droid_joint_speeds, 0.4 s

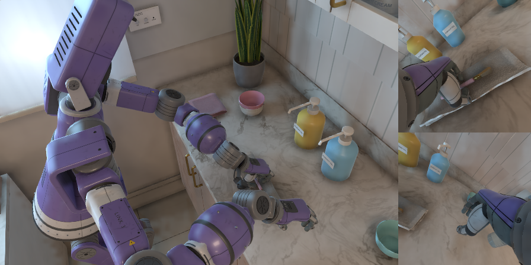R joints 107 88 -102 114 -130 45 -128, 479 -409 142, 14 -2 -99, 98 -14 15, 36, tips 15 21 124, 21 72 125, 4 72 125, -13 73 121. L joints 81 -8 -88 68 26 -76 79, 507 -175 13, 0 0 -100, -100 7 0, 12, tips 17 -29 107, 17 -67 108, 6 -43 74, -10 -40 66. Torso joints 491. Camera 132 -775 983, 21 68 -70, 92 -38 -9

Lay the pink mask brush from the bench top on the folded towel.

[0.00, 0.00, 0.00, 0.00, 0.00, 0.00, 0.00, 0.62, 0.000, 0.000, 0.000, 0.000, 0.000, 0.000, 0.000, 0.000, 0.000, 0.000, 0.000, 0.000, 0.10, 0.16, 0.12, 0.37, 0.07, -0.23, -0.02, 0.90, 0.000, 0.002, 0.000, 0.001, 0.004, 0.001, 0.000, 0.000, 0.000, 0.000, 0.000, 0.000, 0.000]
